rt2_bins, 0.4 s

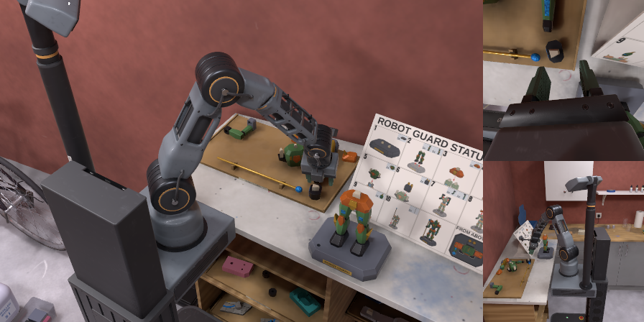R 417 -245 116, 34 7 -94, 29 -96 3, 51. Base. Camera -615 -714 1121, 62 45 -64, 56 -83 -4

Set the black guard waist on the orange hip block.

0 135 142 103 130 132 133 125 128 128 128
